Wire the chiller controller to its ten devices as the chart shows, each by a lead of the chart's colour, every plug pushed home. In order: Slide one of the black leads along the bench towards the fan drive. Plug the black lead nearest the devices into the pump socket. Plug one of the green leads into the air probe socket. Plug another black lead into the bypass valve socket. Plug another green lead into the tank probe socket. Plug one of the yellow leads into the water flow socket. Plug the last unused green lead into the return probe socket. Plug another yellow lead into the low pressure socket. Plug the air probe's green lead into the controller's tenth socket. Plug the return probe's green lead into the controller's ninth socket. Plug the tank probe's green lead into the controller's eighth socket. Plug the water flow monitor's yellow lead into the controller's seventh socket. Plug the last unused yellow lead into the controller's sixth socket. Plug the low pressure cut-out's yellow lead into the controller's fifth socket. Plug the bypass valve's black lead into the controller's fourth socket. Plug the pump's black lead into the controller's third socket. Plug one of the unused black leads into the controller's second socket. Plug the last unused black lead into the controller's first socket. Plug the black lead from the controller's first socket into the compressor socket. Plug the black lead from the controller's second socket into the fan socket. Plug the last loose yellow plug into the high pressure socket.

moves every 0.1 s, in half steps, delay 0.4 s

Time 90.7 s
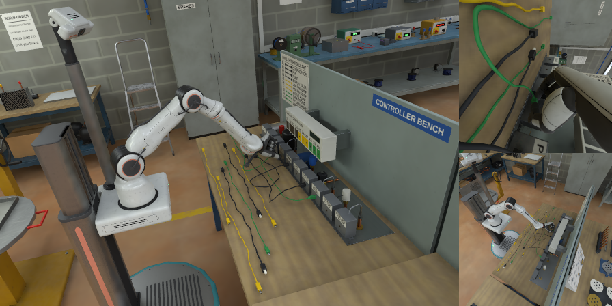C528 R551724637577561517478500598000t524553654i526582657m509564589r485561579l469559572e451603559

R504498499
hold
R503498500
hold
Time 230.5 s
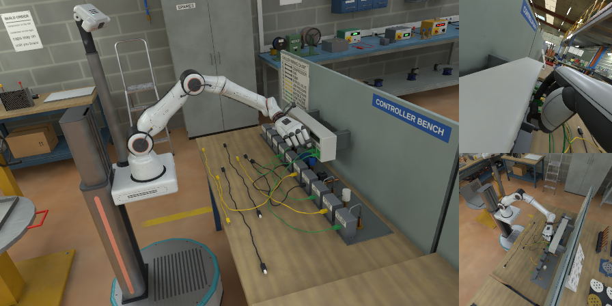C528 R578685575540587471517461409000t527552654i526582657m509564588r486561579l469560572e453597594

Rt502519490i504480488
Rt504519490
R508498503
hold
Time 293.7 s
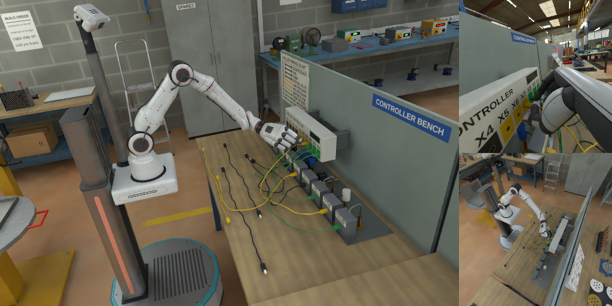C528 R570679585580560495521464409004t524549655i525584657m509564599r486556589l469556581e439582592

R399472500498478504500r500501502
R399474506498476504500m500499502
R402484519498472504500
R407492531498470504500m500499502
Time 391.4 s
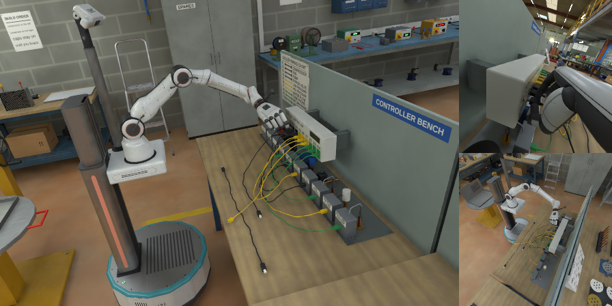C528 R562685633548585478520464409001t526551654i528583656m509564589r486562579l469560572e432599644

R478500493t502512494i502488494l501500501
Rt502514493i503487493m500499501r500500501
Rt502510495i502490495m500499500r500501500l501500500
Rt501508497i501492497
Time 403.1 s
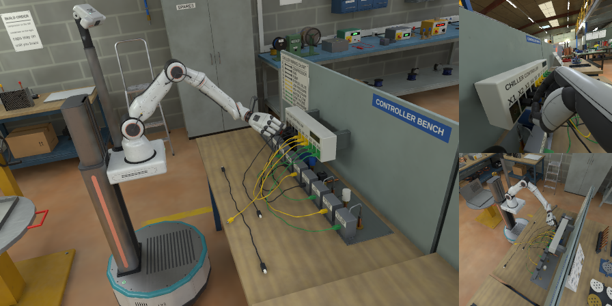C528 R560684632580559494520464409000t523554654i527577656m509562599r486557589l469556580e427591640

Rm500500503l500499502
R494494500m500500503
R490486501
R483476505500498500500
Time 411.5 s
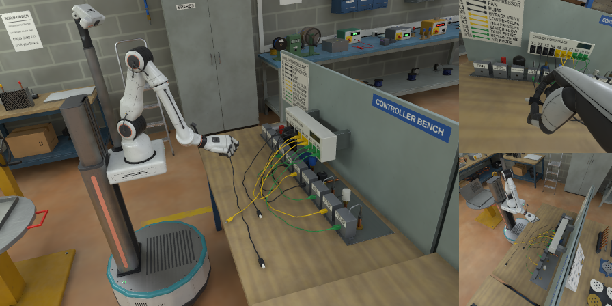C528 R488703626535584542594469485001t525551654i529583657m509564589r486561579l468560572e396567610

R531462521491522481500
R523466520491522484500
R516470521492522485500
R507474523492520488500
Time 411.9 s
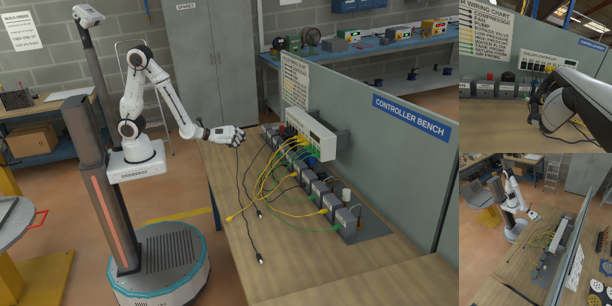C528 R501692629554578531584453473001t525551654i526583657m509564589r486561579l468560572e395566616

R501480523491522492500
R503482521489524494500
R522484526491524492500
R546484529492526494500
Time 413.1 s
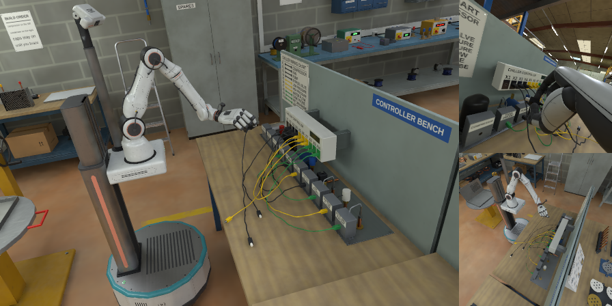C528 R522680641569570481548437439001t525551655i526583657m509564589r486561579l468560572e405574641

R540506494515532505500
R539506490517532504500
R538506488520530504500
R535508488520528504500
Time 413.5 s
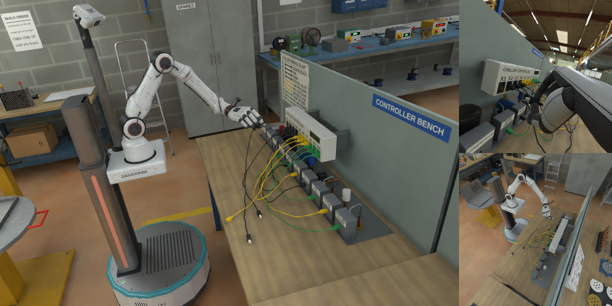C528 R532681641561573470531443424001t525551655i526583657m509564589r486561579l468560572e414582647

R530506489517522504500
R523506490514516504500
R515502492511512504500
R509500495507508502500
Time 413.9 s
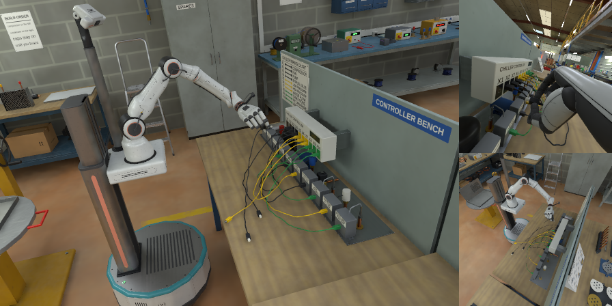C528 R540684639551580468513456411001t525551655i526583657m509564589r486561579l468560572e422590649

R505498496504502499500
Rt503518491i503482490
Rt503514493i503486492m500500499r499501498l501500499
R499498498500500500500t502509496i502490495
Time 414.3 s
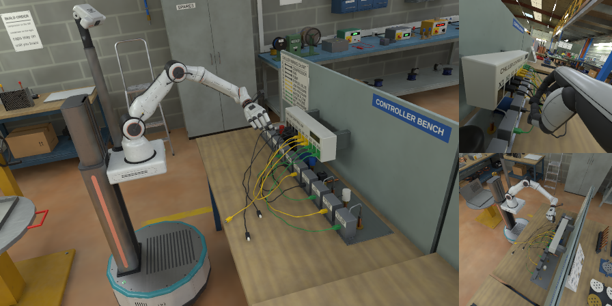C528 R543685638546584470505464407001t525551655i526583657m509564589r486561579l468560572e426594648

Rt502508496
Rr500499500
Rm500500501l500500501
hold
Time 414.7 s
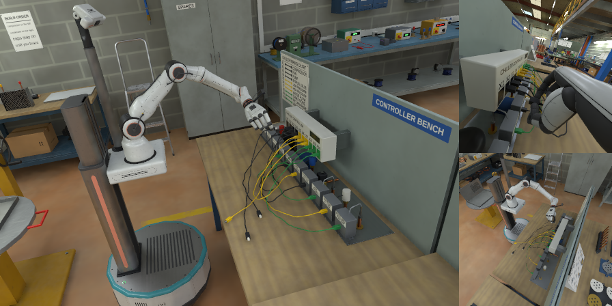C528 R544685637546584471505464407002t525551654i526583657m509564588r485562578l469560571e426594648

R504496502500498500500
R514496507498492501500
R528496510500486503500
R537498512500482503500t502510496
R539496514500482503500
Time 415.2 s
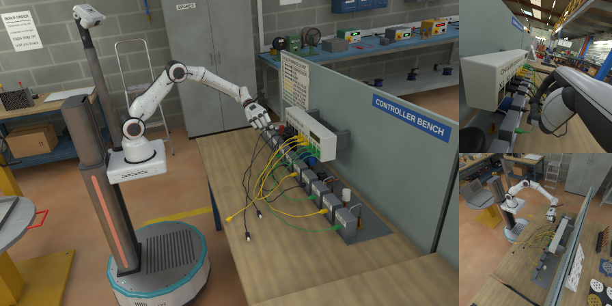C528 R544685637546584471505464407002t526550654i526583657m509564588r486561579l468560572e426594648

R535496512501486502500t501512495i502488494
R529496509502492499500t502514494i503486493
R525498505502494499500t502516492i503484491
R518498503t502518491i503482490
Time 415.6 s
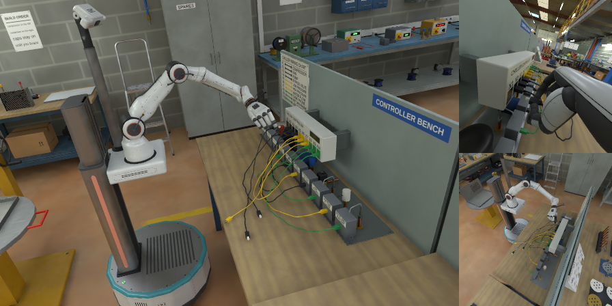C528 R551685640547585475516464408002t526550654i526583657m509564589r486561579l468560572e428596648

R513496502t502516493i503484492r500501500
R508496501i503485492l501500500
R506500500t501511495i502489494m500500499r500501499
R504500499t501509496i501491495
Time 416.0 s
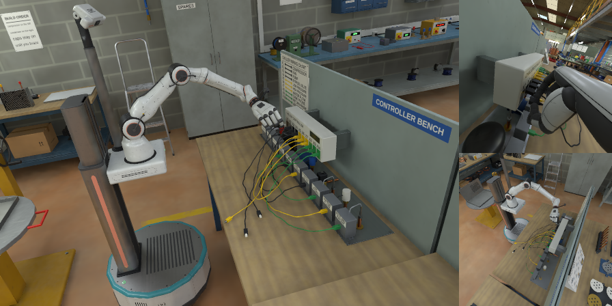C528 R557685642547585478522464409002t526550654i525583656m509564589r486561579l468560572e430599648

R503498500499502498500
R503498500499504498500t501511495i502489494m500500501r499500500
R504498502t502513494i503487493
R503496500500502500500t502515493i503485492
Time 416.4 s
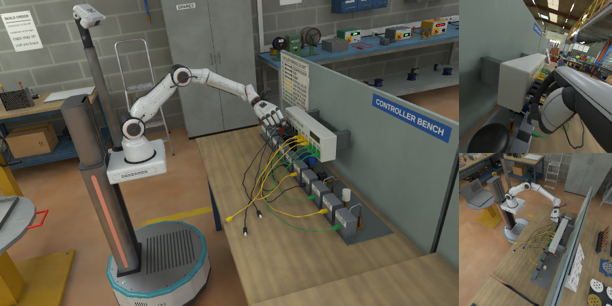C528 R559685643548585478522465409002t526550654i525583656m509564588r486562579l468560572e431600648

Rt503517492i504483491
Rt503519491i503481490
Rt503520491i503480489
hold
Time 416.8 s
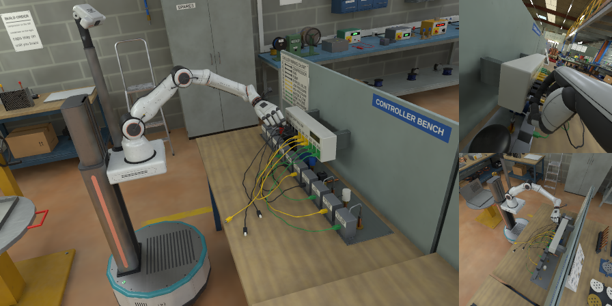C528 R560685643548585477520464409002t525551654i526583656m509564589r485562579l468560571e432602649

Rt503518491i504482490
Rt503515492i503484491
R500498500t503517491i503482489
R501498502500502500500t503519490i503480488
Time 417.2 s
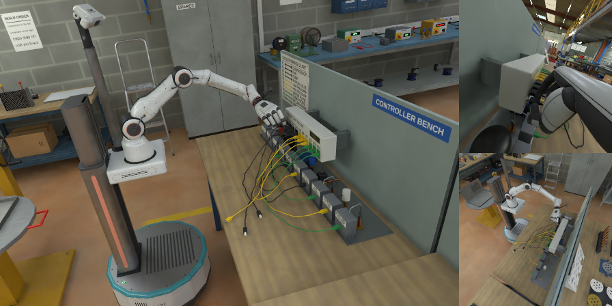C528 R560685643548585476519464409001t525551655i525583657m509564589r485562579l468560572e432602649

R504498502500506500500t503515493i503484492m500500499
R508498503500510500500i503484491
R510498505500510500500t503517492i503482490
R514498504t504519490i504480488m500500501
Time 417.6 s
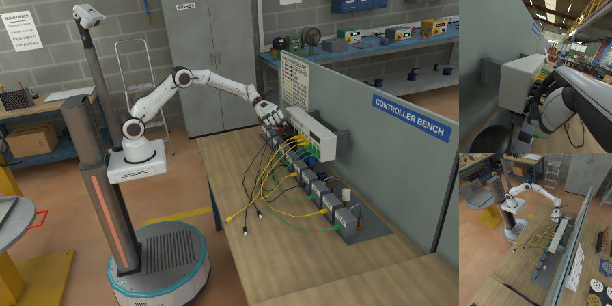C528 R560685643547585476519464409002t525551654i525583657m509564589r485562579l468560572e432602649

R515498502502502499500
R515498502
R515496505
hold
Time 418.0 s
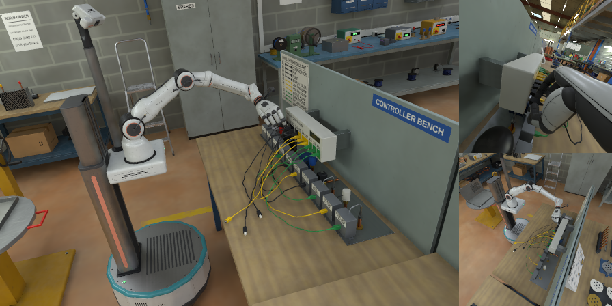C528 R561685644546585474514464408002t524551654i525584657m509564588r485562579l468560572e434607651

Rt504519491i503480489
hold
hold
hold
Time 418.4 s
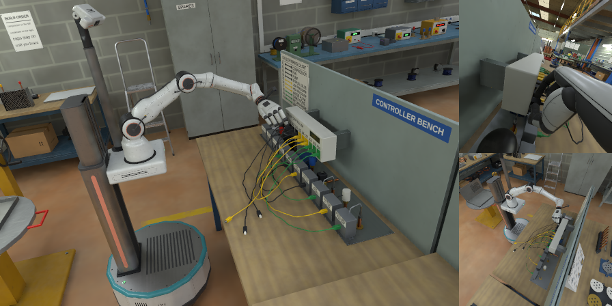C528 R563685644546585474513464407001t523552654i527584657m509564589r485562579l468560572e436609651

R518492511i492483490
hold
hold
Ri502479488
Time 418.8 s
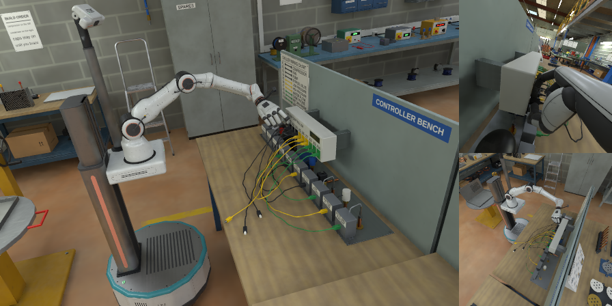C528 R562686643547584474509466406001t526551654i537582657m509564589r485562579l468560572e436610651

hold
hold
hold
hold
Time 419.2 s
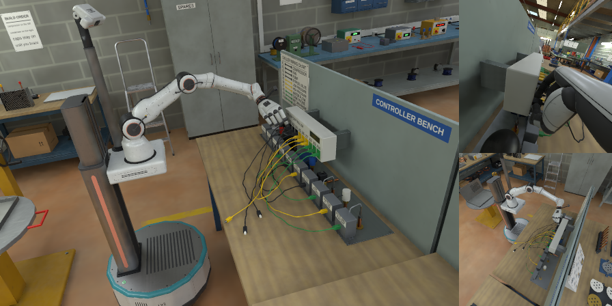C528 R564685644546585474511465407001t520552654i525584657m509564589r485562579l468560572e436610651

R495502497t505518491i504478487
R489504491498500501500t504514494i503483491
R489502491t500505498i500494497
Rt498500500i497501501l500500501
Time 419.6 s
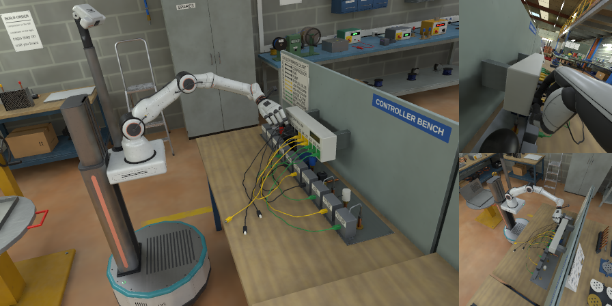C528 R564685644546585474513464407001t520552654i526584657m509564589r485562579l468560572e436610651

Rt498499499i499502500l500500501
Rt498499499i499503500l501500500
Rl501500500
hold
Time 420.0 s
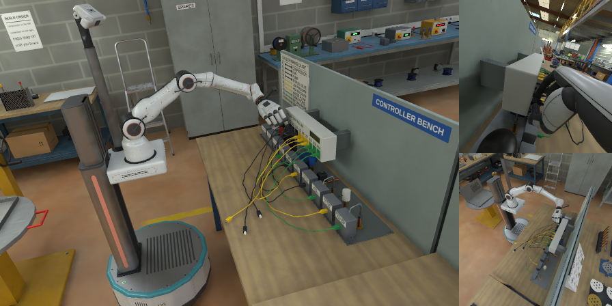C528 R563685644546585474513464408002t522551654i527584657m509564589r485562579l468560572e435608651

R493492498
R487482501i499502501
R480470504
R471466504498498501500i500499500
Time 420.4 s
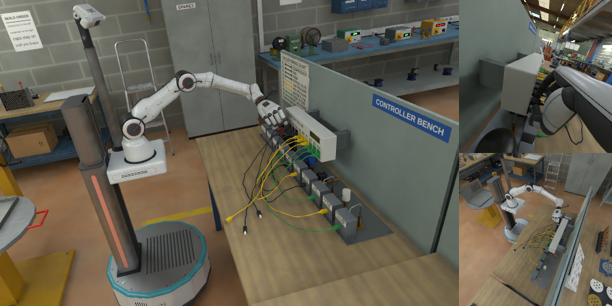C528 R562685643546585473513464408004t520549654i526586657m509564589r485562579l468560572e435608651

R459468501492492507500t501499501m500499503r501499502l500499502
R446472499488486511500t503496501i500501499m500498509r501497505l500498503
R432472498485480513500t503495501i499503500m500497511r501497509l501497508
R421470495483476514500m500499510r500498505l501499504
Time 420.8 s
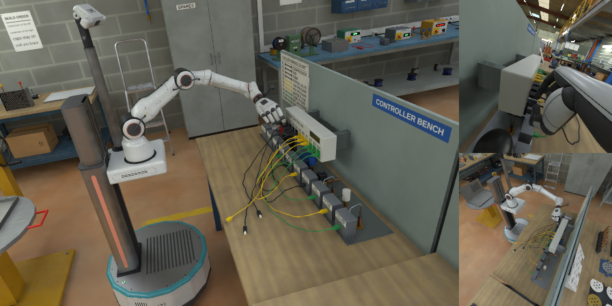C528 R558680644546585473514463408005t520550653i525587657m509564589r485562579l468560572e432602650

R414468493482472516500i500502500m500500507r500499503l502498507
R413468491483472514500t501499500m500500503r500500503l502499505
R413470483482472513500i500500499m500500503l501498504
R418476470482474513500r500500503l500500503
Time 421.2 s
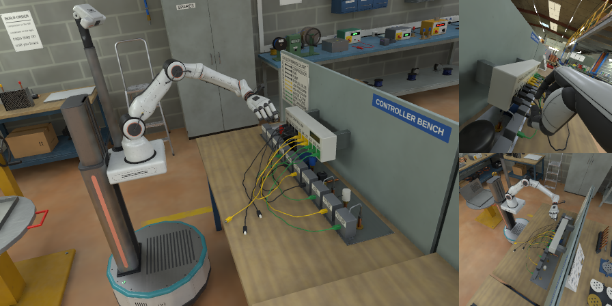C528 R544674644543585470530455416009t523545655i525589657m509561600r486558587l468557578e420587647

R429486446481476514500r500500503l500500502
R444494421481480514500
R464504404483486514500r500500503
R477510398485490513500r500499502
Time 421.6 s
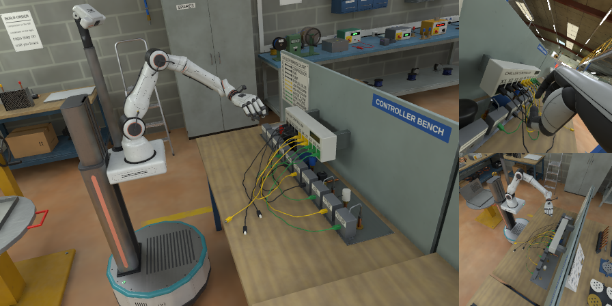C528 R526668641542585468552449432010t524544655i525590656m509561605r486558590l469555583e403573640

R483512395485494513500
R484512397486496512500
R483512395486496512500
R481512397488496511500
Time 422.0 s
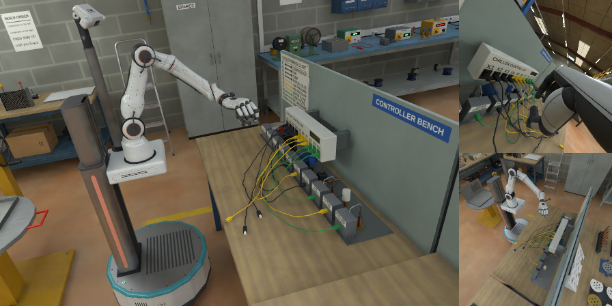C528 R517669621537584461565446446010t524544655i525590656m509561605r486558593l469555585e393566630

R484510397488496511500
R487510397488498511500
R486512396488498513500
R484512397489498512500
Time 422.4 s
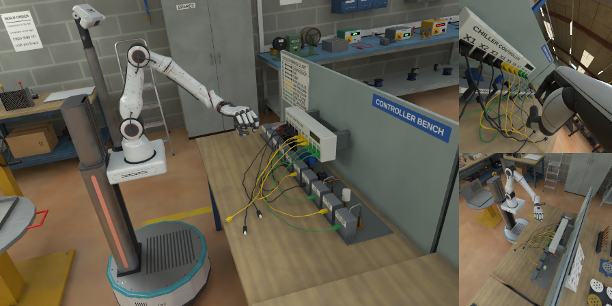C528 R513672598531583454573448455010t524544655i525590656m509561605r486557594l469555585e390565624

R484512397489498512500
R486512398489498512500
R486512396489498512500
R486512396489498512500
